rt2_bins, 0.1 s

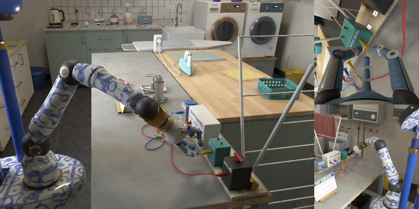R 662 -184 85, 72 6 -69, -69 -5 -72, 24, tips 0 -20 147, 17 10 147, -17 10 147. Base. Camera 390 -1007 634, 14 90 -41, 99 -15 2

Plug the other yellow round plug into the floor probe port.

0 119 128 138 128 128 128 176 128 128 128 128 128 128 128 128 128 128 128 128
